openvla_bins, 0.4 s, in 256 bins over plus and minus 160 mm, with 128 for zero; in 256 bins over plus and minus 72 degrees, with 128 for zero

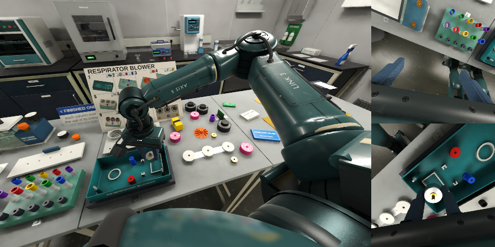R -121 110 424, 0 75 66, -99 -9 10, 34. L -531 131 169, 0 75 66, 90 -28 33, 110. Base. Head -26 41. Camera 475, 0 -75 -66

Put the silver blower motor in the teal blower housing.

53 136 123 128 125 125 59 128 128 128 128 128 128 255 128 128 128 128 128
